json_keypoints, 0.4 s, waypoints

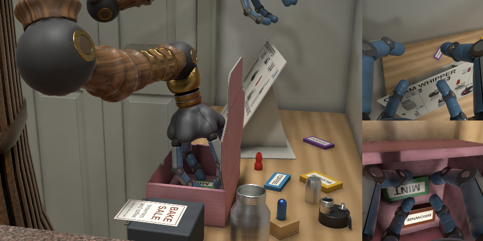R 420 -169 29, 24 -10 -97, 35 -92 18, 50, tips 0 -37 179, 32 0 177, 0 32 177, -38 2 179. L 723 255 370, 58 -41 -71, 0 -86 50, 90, tips 0 55 179, 55 0 178, 0 -54 178, -54 0 178. Base. Camera 188 -1175 494, 15 94 -30, 99 -16 0
{"right": {"points": [391.2, -156.3, 145.3, 407.2, -136.7, 22.9, 431.9, -200.6, 35.7], "thumb": [0.0, -37.5, 179.1], "index": [32.4, 0.3, 176.8], "middle": [0.0, 31.8, 176.9], "ring": [-37.6, 2.2, 178.6]}, "left": {"points": [654.5, 303.7, 455.5, 723.7, 207.1, 398.1, 723.3, 302.1, 342.9], "thumb": [0.0, 55.2, 179.2], "index": [54.5, 0.0, 178.4], "middle": [0.0, -54.3, 178.4], "ring": [-54.3, 0.0, 178.4]}, "base": [0.0, 0.0, 0.000]}

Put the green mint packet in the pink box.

{"right": {"points": [391.3, -155.2, 144.8, 407.9, -137.2, 22.8, 431.3, -197.8, 34.9], "thumb": [0.0, -35.3, 178.1], "index": [32.3, 0.3, 176.8], "middle": [0.0, 31.7, 177.0], "ring": [-35.7, 0.3, 177.6]}, "left": {"points": [654.4, 303.4, 455.5, 723.8, 206.9, 398.0, 723.3, 302.0, 342.9], "thumb": [0.0, 55.2, 179.3], "index": [54.9, 0.0, 178.5], "middle": [0.0, -54.7, 178.5], "ring": [-54.6, 0.0, 178.4]}}
